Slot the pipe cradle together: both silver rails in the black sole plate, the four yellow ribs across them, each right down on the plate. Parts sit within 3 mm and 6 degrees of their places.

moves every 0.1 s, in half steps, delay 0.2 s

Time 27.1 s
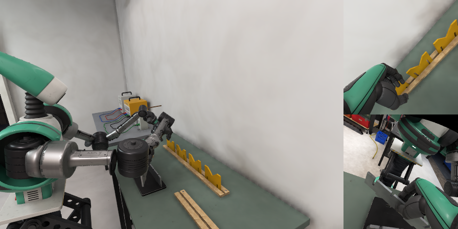C514 R462606448495599489402493480001t515538624i520555626m504553625r488549622l472551609e466564384 L482606519502599510404504473024t515473624i521434625m504434625r487433621l472431609e385599515

R456512539500462500500e482466564 L524512564516498508500
R459520536500464500500e479478561 L513510539512500503500
R469530530500472500500e479496550 L507504519506500501500
R477538520500480500500e483510532
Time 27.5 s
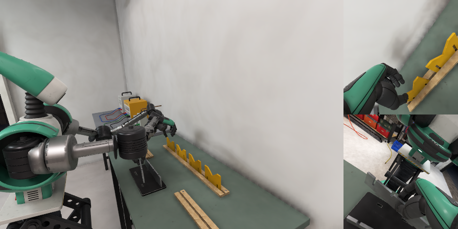C514 R453608457498599488413492451001t515538624i520555626m504553625r488549622l472551609e463556397 L488608539492596526404500471024t515473624i521434625m504434625r487433621l472431609e390592517

R487544509e490520517
R495540502501496498500e495520506
R500528500e497514501
R500514500e499506497
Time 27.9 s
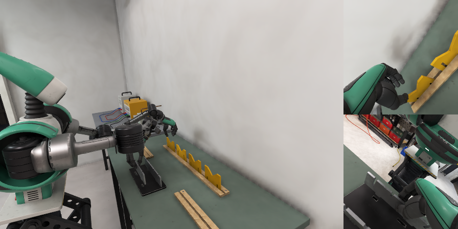C514 R448616461500599487422492438001t515538624i520555626m504553625r488550622l472551609e460558405 L489609542492595529404500471024t515473624i521434625m504434625r487433621l472431609e391591517

R500504500e500502500
hold
hold
hold
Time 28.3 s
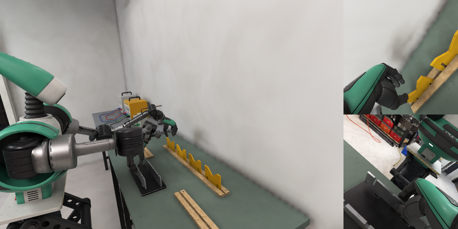C514 R448621462501599488422493438001t515538624i520555626m504553625r488550622l472551609e460560406 L489609542492595529404500471024t515473624i521434625m504434625r487433621l472431609e391591517

hold
R499498497499500502500 L498508499
R501502498498500504500 L497518501
R501504498496502505500 L497536501
R501504498 L499548502
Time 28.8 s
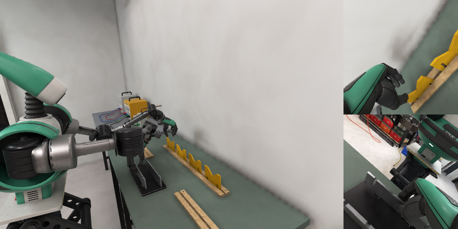C514 R448621462500599488422493438001t515538624i520555626m504553625r488550622l472551609e459560406 L489609542492595529404501471024t515473624i521434625m504434625r487433621l472431609e391591517

R500504500497500501500 L499556502500498500500
R500506500 L499554502t500496500i500502500m500502500r500502500l500503500
R498508499 L500546500t500494500i500504500m500504500r500504500l500505500
R498508499t500518493r500498499 L498534499i500504500r500504500l500505500
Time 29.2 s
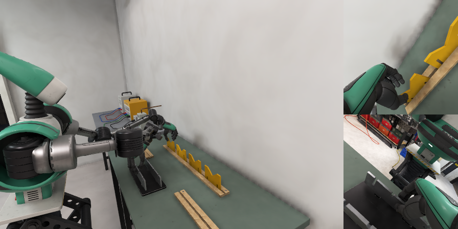C514 R448623461498599485422489439001t515538624i520555626m504553625r488550622l472551609e459561406 L489618542492595529404500471024t515473624i521434625m504434625r487433621l472431609e389594516

R498506499 L498520499t500495500i500504500m500504500r500504500l500505500
R500504500 L500510500t500496500i500504500m500504500r500504500l500505500
L500504500t500496500i500505500m500504500r500504500l500505500
Lt500501500i500505500m500504500r500505500l500505500
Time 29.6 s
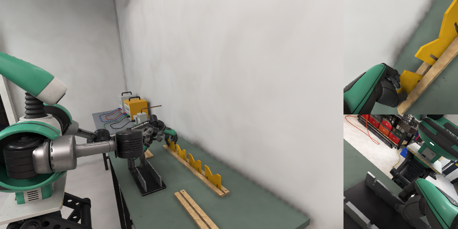C514 R448625461498599485422489439001t515538624i520555626m504553625r487550622l472551609e459563407 L489626542492596528404500470014t515467624i521438625m504438625r487437621l472437609e387597515

Li500505500m500504500r500505500l500505500
Li499500500m500504501r500505500l500505500
Li500498500m500504500r500505500
Lm500505500r500505500
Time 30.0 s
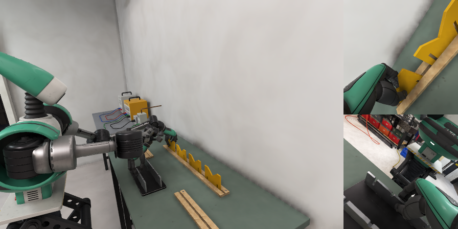C514 R448625461498599485422489439001t515538624i520555626m504553625r487550622l472551609e458563407 L489626542492595529404501470007t515466625i521444625m504443625r487443621l472443609e387597515

Lt500495499i500503499m500500499
Lt501489497i500507498m501501499
Lt501482494i499510497m501502498r500502500l500502500
Lt502481493i499510497m501504498
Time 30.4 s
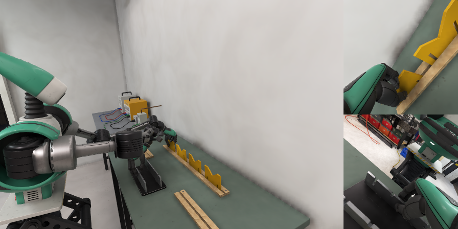C514 R448625461498599485422489439001t515538624i520555626m504553625r487550622l472551609e458563407 L489626542492595529404501470006t515466624i521443625m504448625r487449622l472447609e387597515

L500494500r501504498
L500490500i499510496m500505497r501505498
L500482500m500505498
L501476498t501482493i500510496r501504498
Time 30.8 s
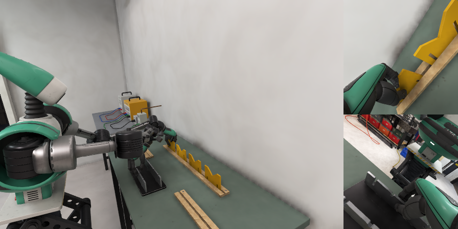C514 R448625461498599485422489439001t515538624i520555626m504553625r487550622l472551609e458563407 L489626543492595529404500470001t516462624i521446625m505447625r487449622l472448609e387597515

R498498499 L501476498500500500500
L501482498
L498490499r500501499l500501500
L498494499
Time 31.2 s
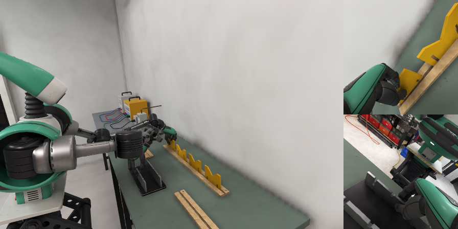C514 R448625461498599485422489439001t515538624i520555626m504553625r487550622l472551609e458563407 L489623542492595529404500471001t516463624i521446625m504448624r488451621l472448609e388596516

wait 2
R498500499t500509497i500494498m500499499r500499499
Rt500499500i500499500m500499500r500499500
R498498499i500501500m500501500r500501500l500501500
R500496500t500499500i500502500m500502500r500502500l500502500 L501496498
R500488500t500499500i500502500m500503500r500503500l500503500
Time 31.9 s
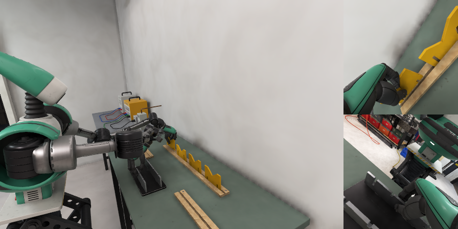C514 R448625461498599485422489439003t516537624i520556626m504553626r487550622l472551609e459563407 L489622543491595528404500471001t516463624i521446625m505448625r487450621l472449609e388596516

R500476500500502500500t500498500i500503500m500503500r500504500l500504500 L499494497
R503464497502506501500t500492500i500508500m500510500r501508499l500509500e508478493 L495490491500506500500
R511458496502512501500t500492500i501508500m500510500r500513500l500511500 L489484482500512500500
R520460494504522502500r500512500 L482474467498520499500
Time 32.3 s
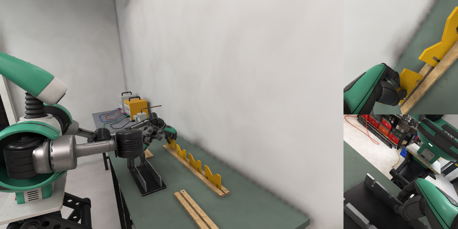C514 R448622461498599485421489439008t515535625i520559626m504557625r487554622l472555609e459562407 L489622542491595528404500471001t516463624i521446625m505448625r487450621l472449609e388596516

R528470491504530502500l500508500 L474466455498528499500
R535478490506536501500 L470460445500536500500
R538482489506540501500 L468460439499540502500
R541484488508542502500 L469464437497540501500
